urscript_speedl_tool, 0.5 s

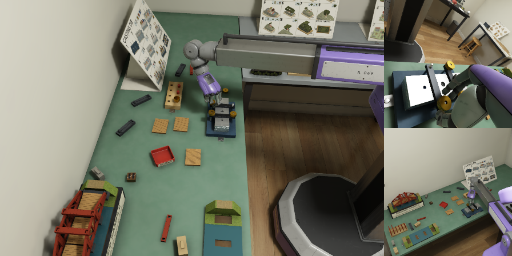R 103 896 943, 1 100 0, 63 0 -78, 30, tips 15 25 122, 24 70 122, 6 71 123, -8 31 78, -18 32 70. Base. Camera 975, 1 75 66, 100 -2 0

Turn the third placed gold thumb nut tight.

speedl(in_tool([0.000, 0.000, 0.001, 0.01, -0.01, 0.15]), a=5)
rq_move(197)
set_thumb([0.000, 0.003, -0.001])
set_index([0.000, -0.013, 0.000])
set_middle([0.000, -0.015, 0.000])
set_ring([0.000, 0.000, 0.000])
set_little([0.000, 0.000, 0.000])
set_base([0.000, 0.000, 0.000])
